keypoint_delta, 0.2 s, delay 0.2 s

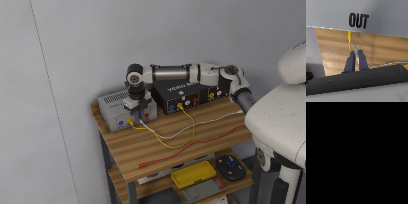R -112 1066 1331, 0 100 1, 74 0 67, 11. Base. Camera 1143, -3 59 80, 100 5 0

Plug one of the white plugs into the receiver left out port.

R508524521505499512496499486 B500500500
